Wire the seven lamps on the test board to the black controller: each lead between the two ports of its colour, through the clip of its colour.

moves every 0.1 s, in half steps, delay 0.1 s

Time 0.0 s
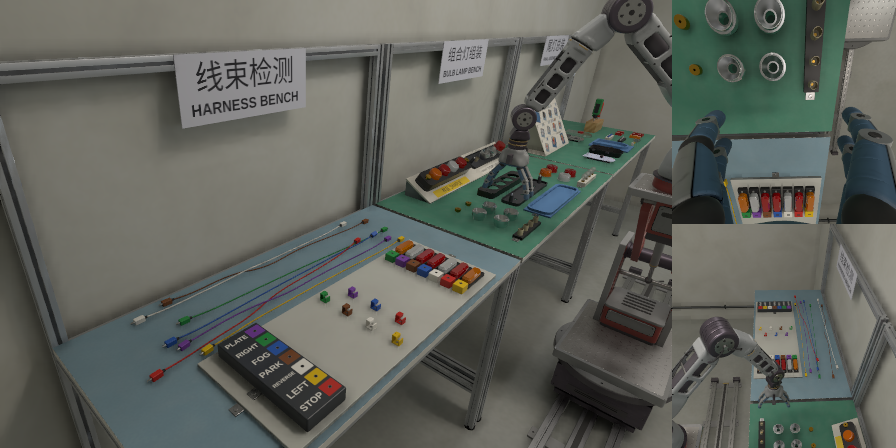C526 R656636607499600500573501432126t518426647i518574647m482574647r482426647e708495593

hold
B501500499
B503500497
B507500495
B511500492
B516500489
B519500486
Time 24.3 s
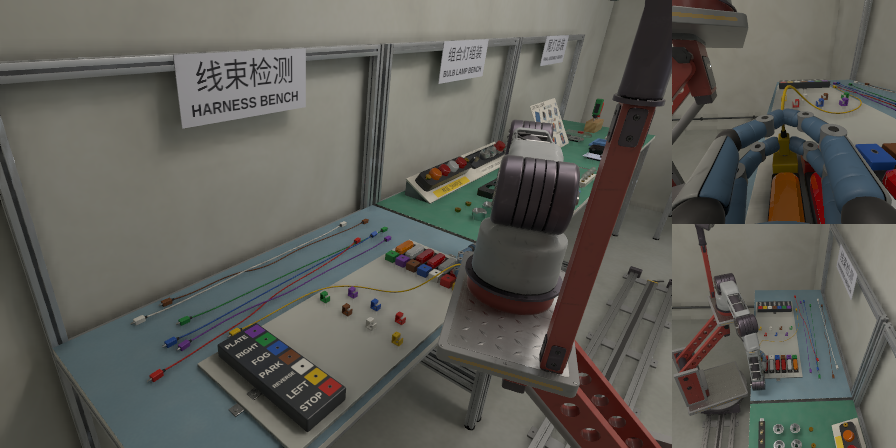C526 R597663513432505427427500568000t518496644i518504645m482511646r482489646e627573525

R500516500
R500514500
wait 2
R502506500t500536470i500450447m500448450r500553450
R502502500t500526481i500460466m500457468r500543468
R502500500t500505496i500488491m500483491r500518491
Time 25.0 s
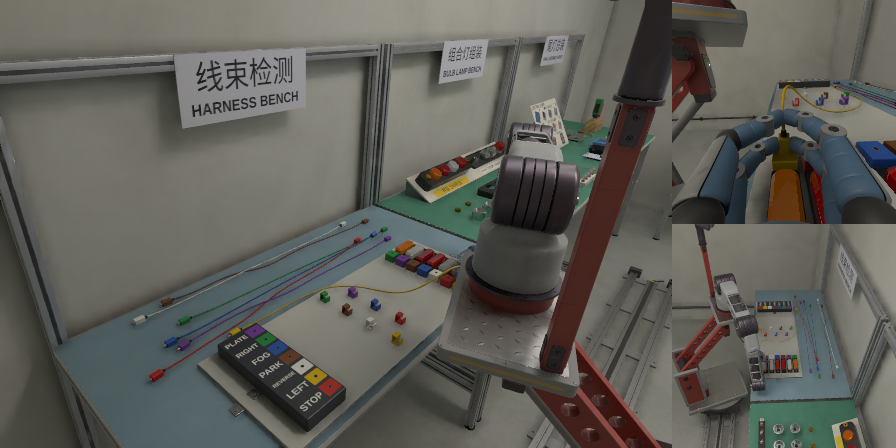C526 R597664513432504427427500568000t518496644i518504645m482511646r482489646e627574525

R502500502502500498500t500490502i500510500m500503500r500498500
R507492507507500493500t500490503i500513502m500505501r500496501
R514480515514500488500t500494503m500502501r500498501
R518458523524498478500t500495501i500508501m500504500r500496500
R516440525533494471500i500503500m500502500r500497500
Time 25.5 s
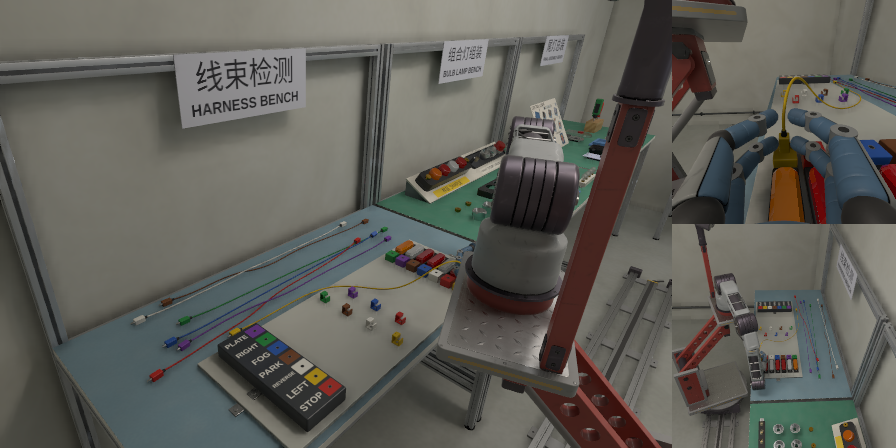C526 R599662514432511428427500569012t518486647i518514646m482515647r482485647e628569525

R499418516540486468500r500498500
R477404502542478469500
R461396491543472473500
R456396486542470477500
R450404483542466481500
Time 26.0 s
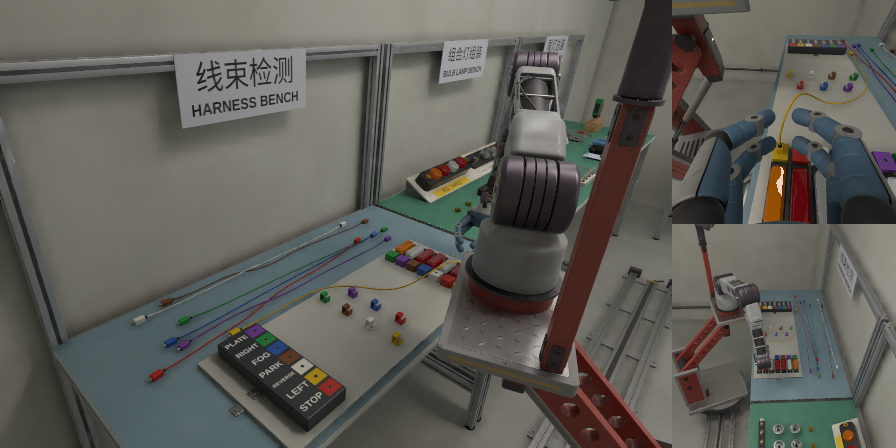C526 R597642517450551431418498557018t518483647i518517646m482517646r482483647e616526520

R443414480541464487500
R435432479538460492500
R429446476535456496500
R421462474531452499500
R420474472526448502500
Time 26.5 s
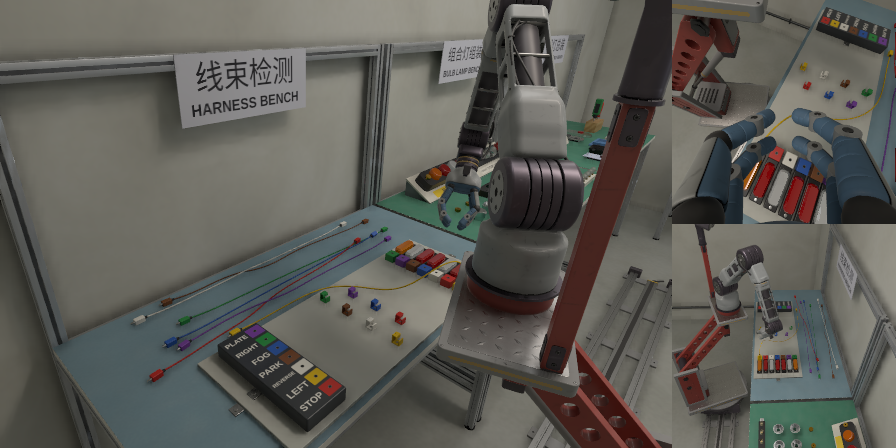C526 R582623512479579443403492525018t518483647i518517646m482517646r482482647e593493500

R416488471522448504500
R412494469519448505500
R410500469517446507500
R410504469515446509500
R410506469512446510500
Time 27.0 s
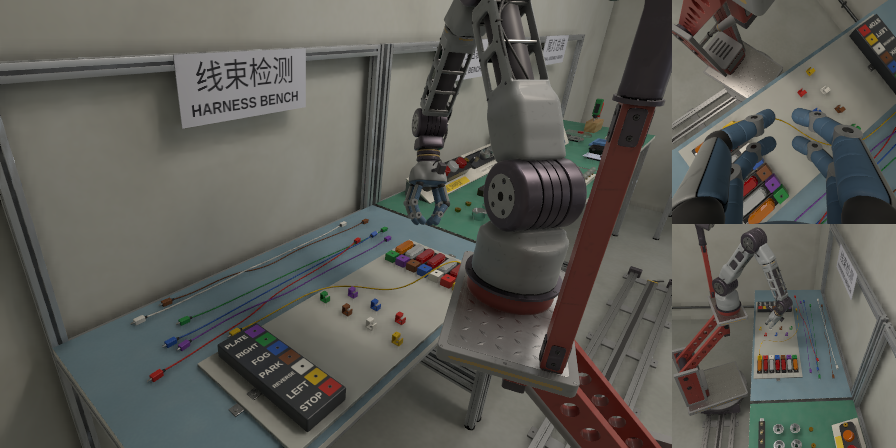C526 R560620505500589455404488476018t518483647i518517646m482517646r482482647e573483486

R410506469512446512500
R412506469510446512500
R412506469510446514500
R412508471509446516500
R412508469508446515500
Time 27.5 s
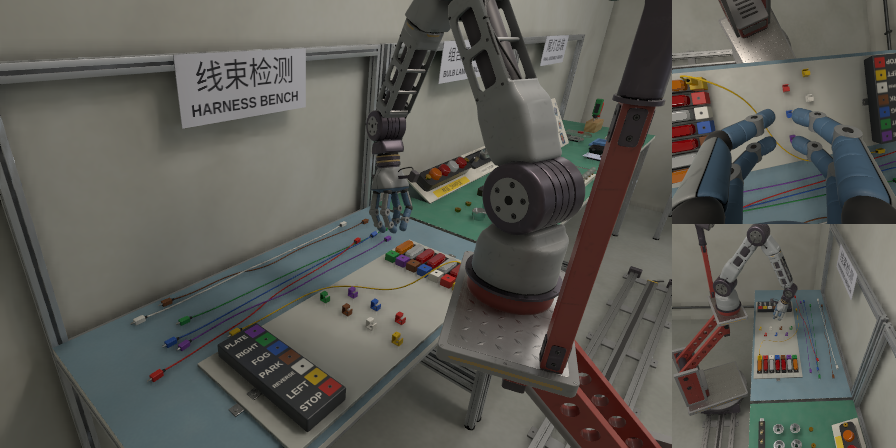C526 R537622497511594468428485432018t518483647i518517646m482517646r482483647e556481477

R412508471505446517500
R410508470503446517500
R410510469503446517500
R408516468501446516500
R406520468499444516500
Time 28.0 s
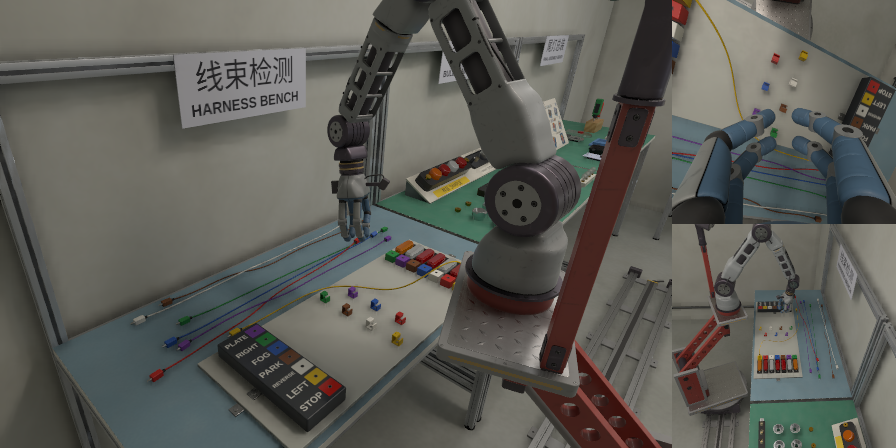C526 R514624489511597478471482406018t518483647i518517646m482517646r482483647e543483469

R402524469497444516500
R398532465495446515500
R395540464496446513500
R389552463496446511500
R385562462494448509500
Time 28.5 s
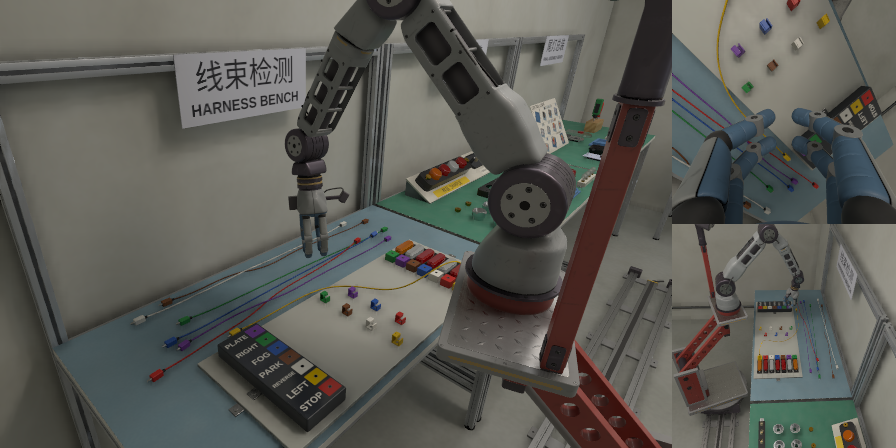C526 R488631481509598481522480405018t518483647i518517646m482517646r482483647e527491465

R387574463495452507500
R391580463497456506500
R396580466499460506500
R406576470499466504500
R429566476497474504500
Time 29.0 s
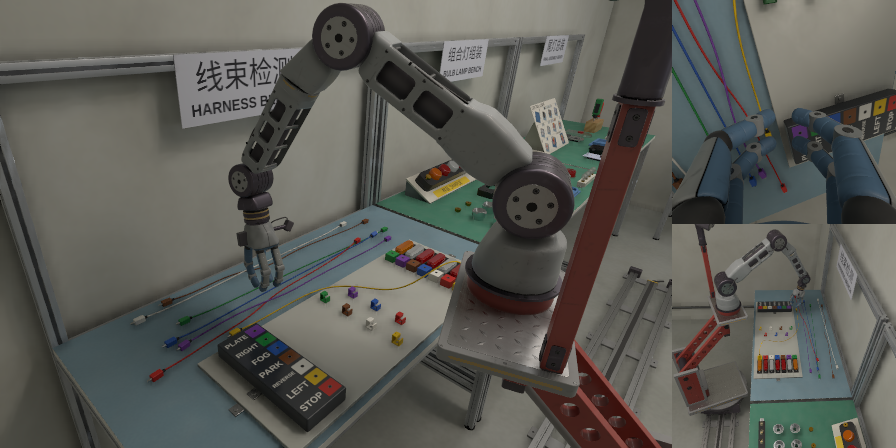C526 R459650471512598482561479423018t518483647i518517646m482517646r482483647e505513461

R452558484500482502500
R473550491500490502500
R483548495
R492542499500498502500
R496536499
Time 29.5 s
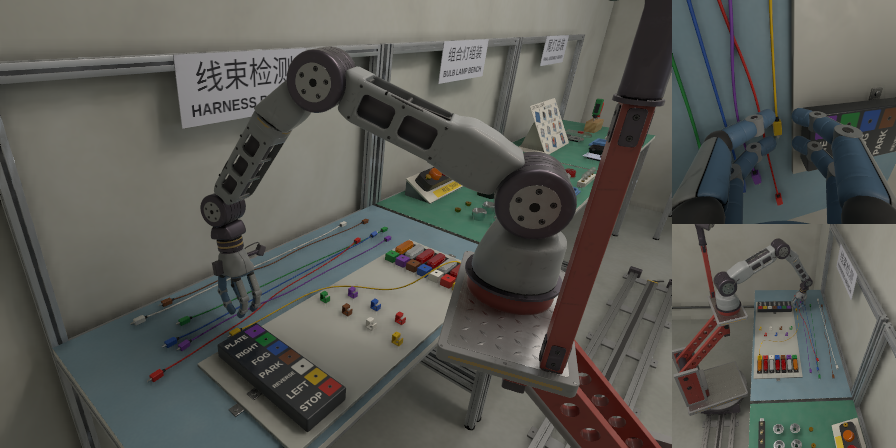C526 R447664467513598483572479434018t518483647i518517646m482517646r482483647e495530459

R500520500
hold
hold
hold
R500510498
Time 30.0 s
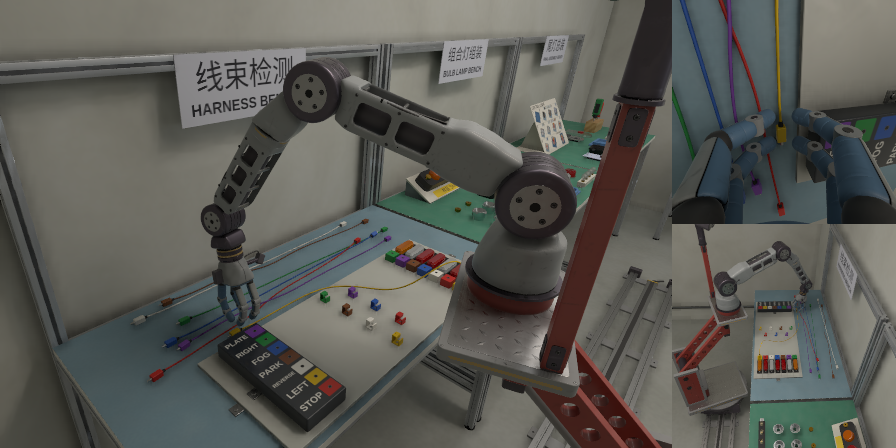C526 R447669467513598483572479434018t518483647i518517646m482517646r482483647e493533459

R501520496
R501526494
R501526496
R500524498
R500520500t500502500i500499500m500499500r500502500
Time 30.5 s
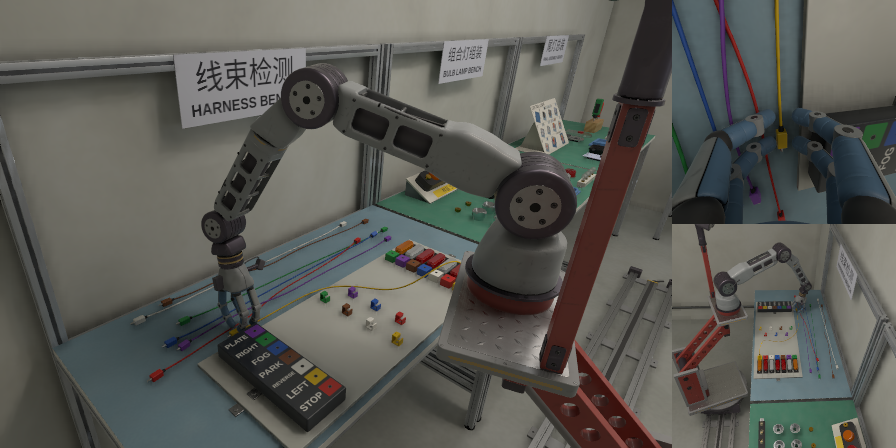C526 R447674466513598483572479434018t518483647i518517646m482517646r482483647e492537459

R502514500t500505500i500496500m500495500r500506500
R502510500
Rt500504501i500496500m500495500r500506500
R502508498t500503501i500495500m500500499r500501500
Rt500504500m500500499
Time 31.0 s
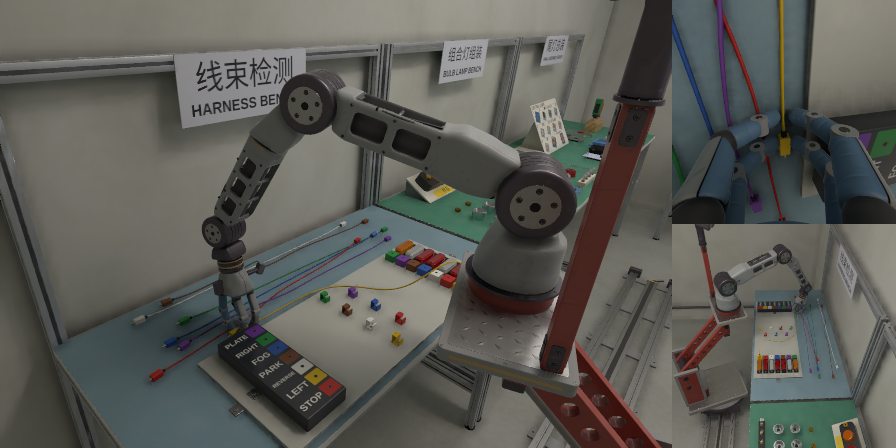C526 R447676466513598484572480434008t518489646i518513646m482515647r482487647e491539459

Rt500504500i500495500
Rt500504501i500495500
Rt500503501i500495500
Rt500504500i500495500m500499500
Rt500505500i500493499
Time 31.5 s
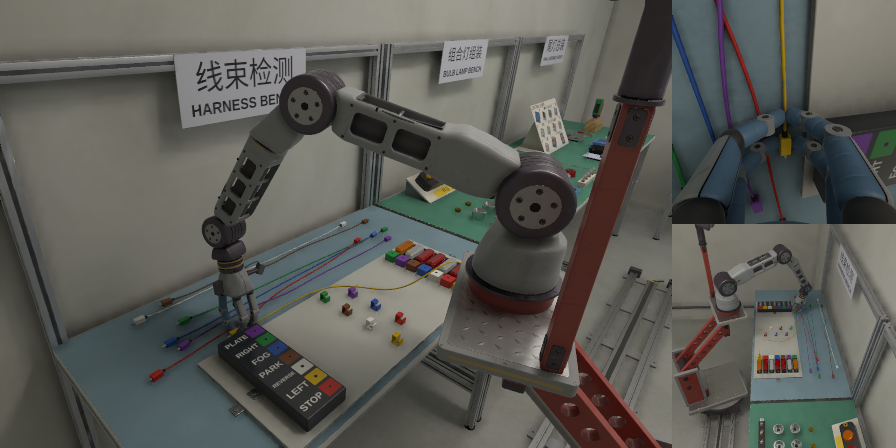C526 R447676466512598484572480434000t518495647i518508647m482516647r482487647e491539459

Ri500492499
Rt500509495i500484492m500486495r500514494
Rt500526483i500460472m500462478r500538477
Rt500539467i500446446m500448456r500552454
Rt500541463i500444438m500446449r500554447
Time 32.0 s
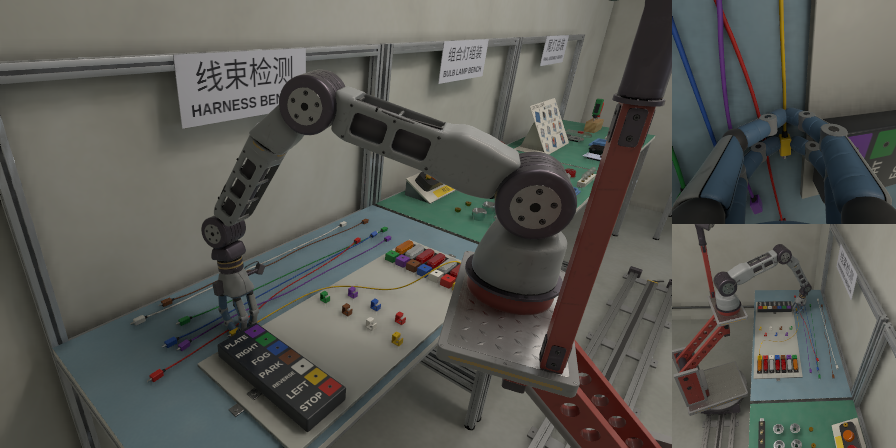C526 R447677466513598484572480434000t518497646i518507648m482514646r482489646e491539459

hold
Rr500553448
Rt500539465m500447451
R504494499t500538466
R508478499
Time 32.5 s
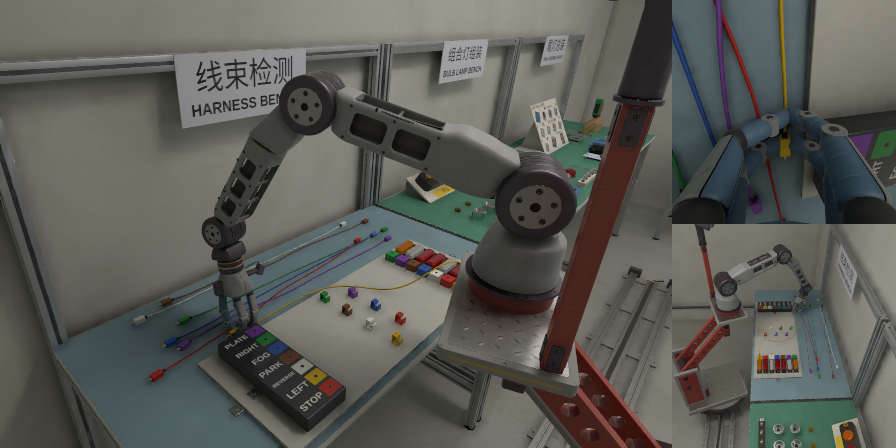C526 R447677466513598484572480434000t518500644i518508648m482512645r482490646e491539459

R512458498502500500500
R517444493504500499500
R523432484506500499500
R531420475506500499500
R537408464509500497500
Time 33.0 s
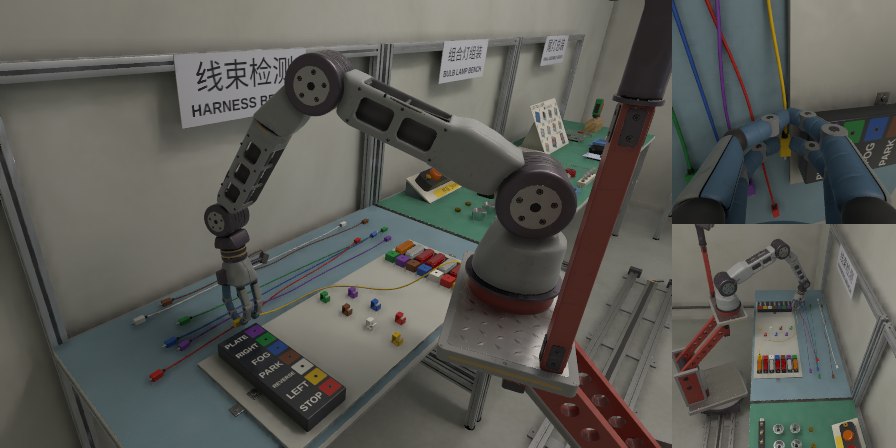C526 R451666464513598486572481433000t518500644i518508648m482512645r482490646e495528457

R542400454513500496500
R548396445515500496500
R553394438517500497500
R556394432517498495500
R559394429517498495500
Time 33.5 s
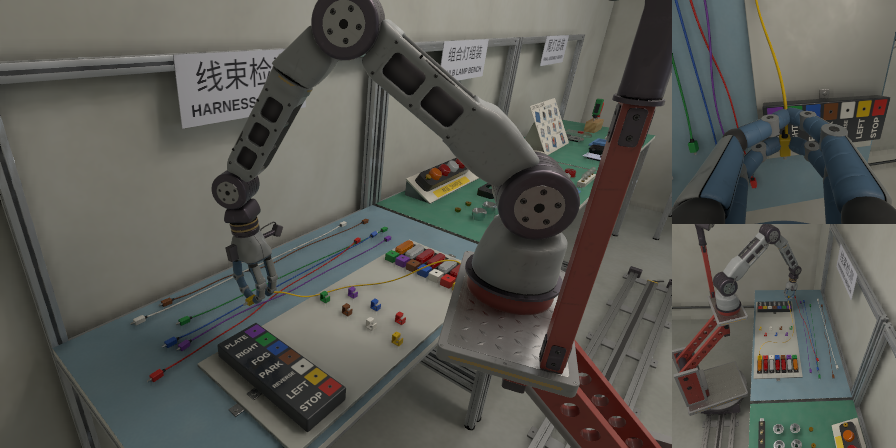C526 R462640452514599497572488431000t518501644i518508648m482512645r482490646e507502443

R559396429517498495500
R559400429517498495500
R559406427517498493500
R559412425518500491500
R559418425516500491500
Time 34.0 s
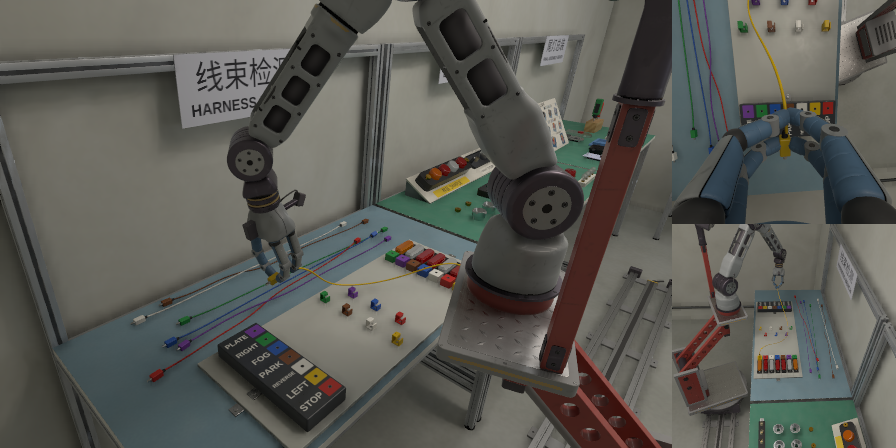C526 R478614434518598513573496431000t518501644i518508648m482512645r482490646e528482426

R559426425516498489500
R559436425516498487500t500537467
R559446427516500487500
R556456432514500488500
R551466438512500488500
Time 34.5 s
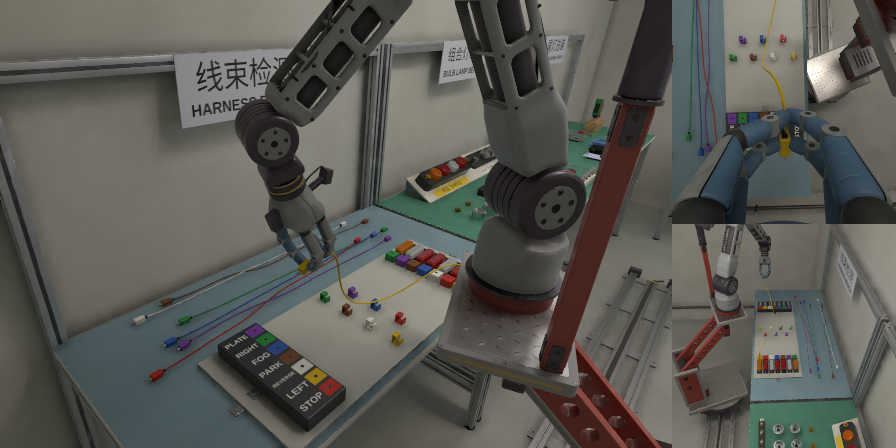C526 R494596415526593528573500432000t518501644i518508648m482512645r482490646e544473415

R544478447510500488500
R536488455508500489500
R530496469505500493500
R522504477505500495500
R516510487
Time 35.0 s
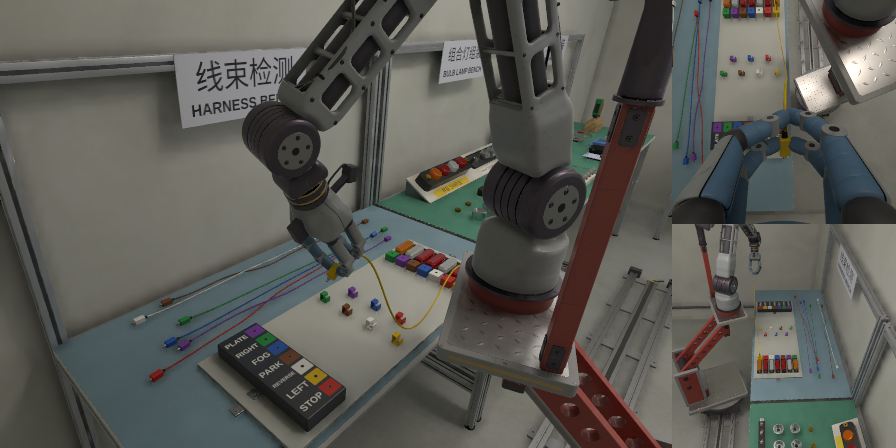C526 R505590403533587536573500432000t518501644i518508648m482512645r482490646e548473409

R509514493503502496500
R506514499
R504516501
R504512501
R502510500
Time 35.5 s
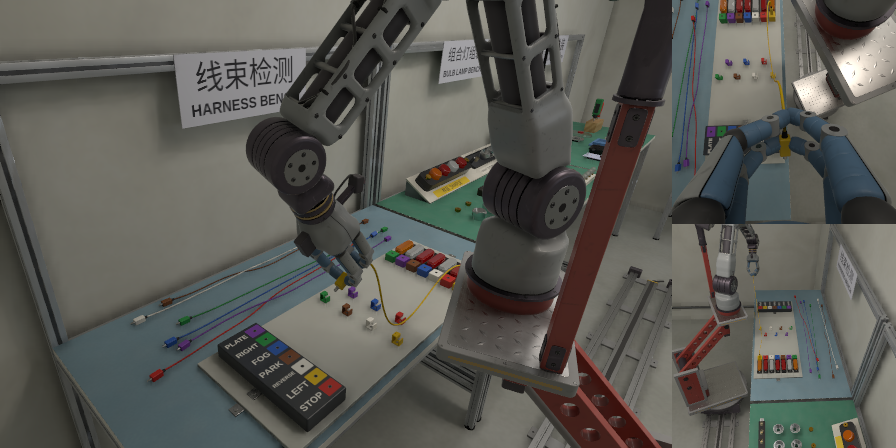C526 R508593401535586538573500431000t518501644i518508648m482512645r482490646e546474407

R502508500t500533472i500447447m500451459r500550456
R502506502t500528478i500452457m500456468r500545465
R500504502t500523483i500458467m500462476r500539474
R500502500t500517488i500465476m500469483r500532481
Rt500511492i500474484m500477490r500524488
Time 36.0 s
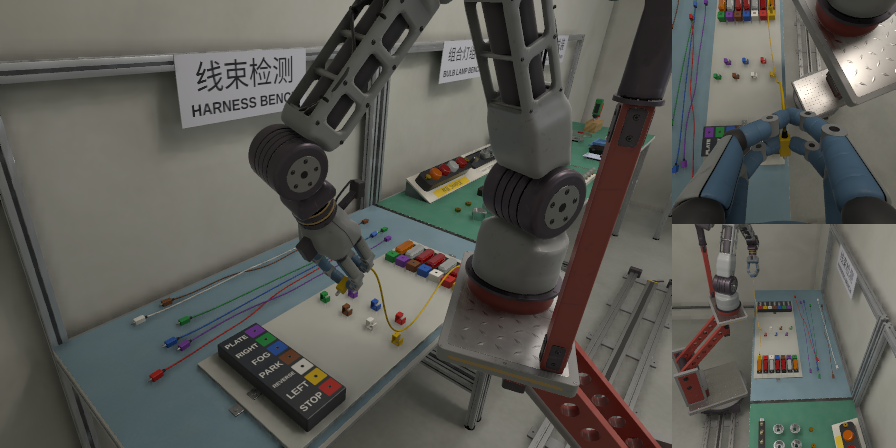C526 R508595401535586537573500431000t518500644i518508648m482512645r482489646e545474406

Rt500505496i500485492m500487495r500515494
Rt500499499i500495497m500496499r500506498
Rt500499499i500496498
hold
hold
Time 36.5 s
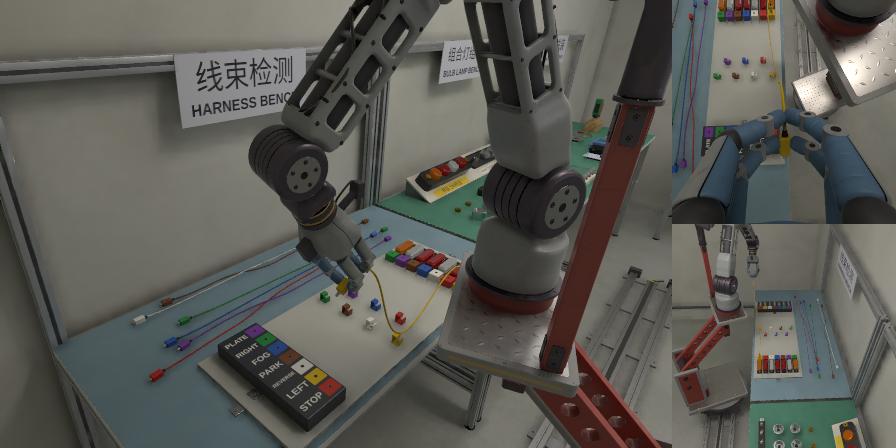C526 R508595401535586537573500431000t518495644i518507647m482514646r482488647e545474406

hold
hold
hold
hold
hold
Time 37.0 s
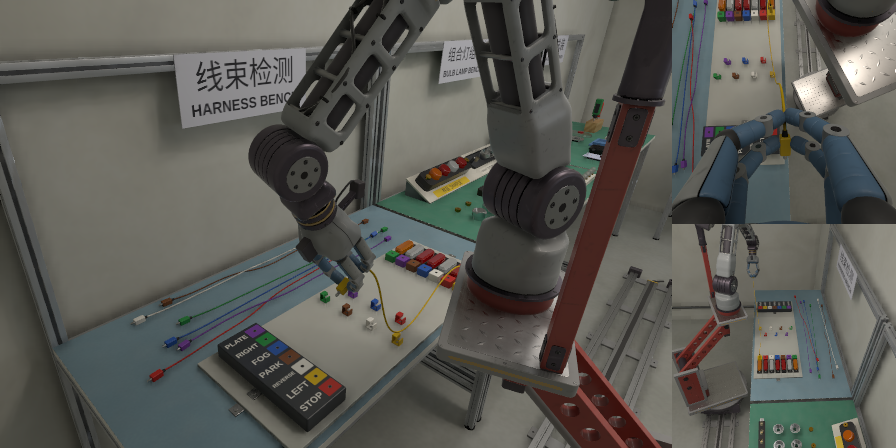C526 R508595401535586537573500431000t518495644i518507647m482514646r482488647e545474406

R502502498
R504506499
R505506497
R503506496
R503506496
